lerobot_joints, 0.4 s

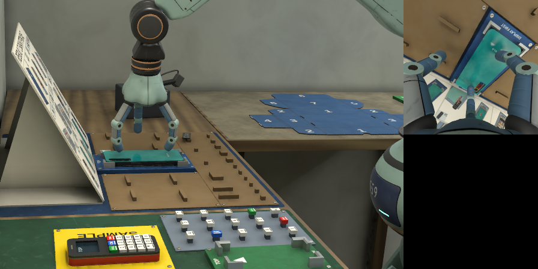R joints 5 39 84 -11 48 -95, 563 -88 48, 2 -15 -99, -12 98 -15, 100, tips 0 -58 147, 50 29 146, -50 29 147. Torso joints 274. Base. Camera 622 1274 435, -13 -96 -26, -99 12 6
{"j1.pos": 5.0, "j2.pos": 39.2, "j3.pos": 83.6, "j4.pos": -10.7, "j5.pos": 48.1, "j6.pos": -94.7, "grip.pos": 70, "thumb_x.pos": 0.0, "thumb_y.pos": -58.2, "thumb_z.pos": 146.5, "index_x.pos": 50.4, "index_y.pos": 28.9, "index_z.pos": 146.5, "middle_x.pos": -50.1, "middle_y.pos": 28.8, "middle_z.pos": 146.8, "t1.pos": 274.0, "forward.pos": 0.0, "left.pos": 0.0, "turn_left.pos": 0.0}

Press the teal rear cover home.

{"j1.pos": 4.9, "j2.pos": 40.1, "j3.pos": 83.0, "j4.pos": -11.3, "j5.pos": 48.2, "j6.pos": -93.7, "grip.pos": 71, "thumb_x.pos": 0.0, "thumb_y.pos": -58.4, "thumb_z.pos": 146.5, "index_x.pos": 50.2, "index_y.pos": 28.8, "index_z.pos": 146.0, "middle_x.pos": -50.3, "middle_y.pos": 28.9, "middle_z.pos": 146.8, "t1.pos": 274.0, "forward.pos": 0.0, "left.pos": 0.0, "turn_left.pos": 0.0}
